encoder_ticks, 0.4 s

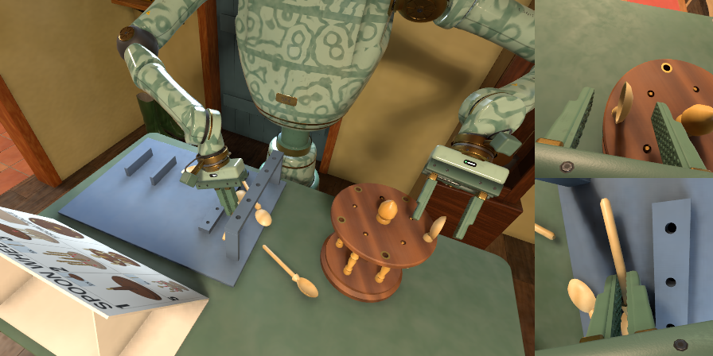R joints 59 24 -88 90 -137 64 42, 435 -7 35, 13 39 -91, 18 -91 -36, 8. L joints -35 74 17 130 47 -46 -125, 419 384 196, 76 -11 -65, -14 -99 1, 57. Torso joints 468. Camera 833 223 581, -68 -25 -69, -41 91 6
2717,2316,1048,3073,485,2781,2526,8,1652,2895,2240,3525,2587,1522,625,57,468

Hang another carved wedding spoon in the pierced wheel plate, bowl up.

2754,2358,1125,3072,606,2825,2513,0,1647,2920,2292,3496,2582,1651,518,57,468
